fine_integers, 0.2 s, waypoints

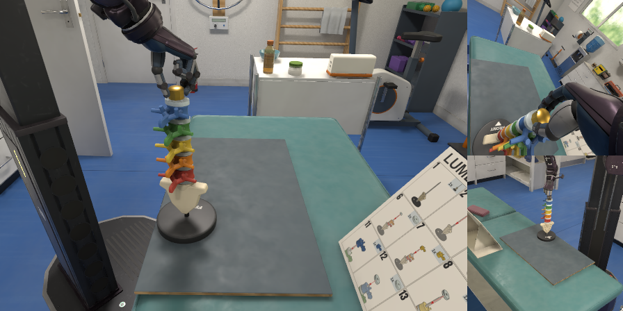R 58 -418 342, -1 0 -100, 99 -15 -1, 21, tips 14 22 104, 20 55 105, 6 57 105, -9 36 47, -18 35 43. Base. Camera -250 -854 525, 62 58 -53, 69 -72 2
5821,-41838,34161,-23764,-20448,22,2129,1355,2208,10441,1997,5528,10540,554,5666,10514,-874,3561,4705,-1809,3489,4285,0,0,0

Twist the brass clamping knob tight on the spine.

5801,-41984,34230,-23815,-20400,21,656,1231,3610,10041,1897,4928,10340,478,4976,10324,-894,3565,4672,-1773,3488,4286,-1,-1,-2
